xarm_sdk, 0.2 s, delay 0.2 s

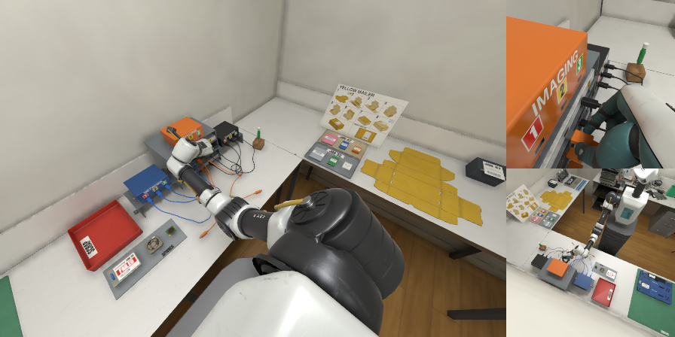R 639 -361 184, 53 0 -85, 3 -100 2, 5, tips 17 32 124, 16 59 126, 7 45 63, -10 43 56, -22 42 51. Base. Head -50 48. Camera 43 -64 748, 43 -51 -75, -77 -64 0
arm.set_servo_cartesian([639.2, -360.5, 184.4, 178.4, -31.8, 2.7])
arm.set_gripper_position(45)
arm.move_thumb(17.2, 32.1, 124.1)
arm.move_index(15.8, 59.1, 125.6)
arm.move_middle(6.6, 45.3, 62.7)
arm.move_ring(-10.3, 43.3, 55.5)
arm.move_little(-22.0, 42.1, 50.9)
base.move(0.0, 0.0, 0.0)
head.move(-49.9, 48.0)

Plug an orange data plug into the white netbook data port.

arm.set_servo_cartesian([644.6, -361.8, 185.0, 178.5, -31.7, 1.9])
arm.set_gripper_position(0)
arm.move_thumb(17.3, 42.2, 121.2)
arm.move_index(16.9, 48.8, 122.7)
arm.move_middle(6.6, 45.4, 62.7)
arm.move_ring(-10.6, 42.8, 55.9)
arm.move_little(-21.5, 42.1, 51.0)
base.move(0.0, 0.1, 0.0)
head.move(-49.7, 48.1)
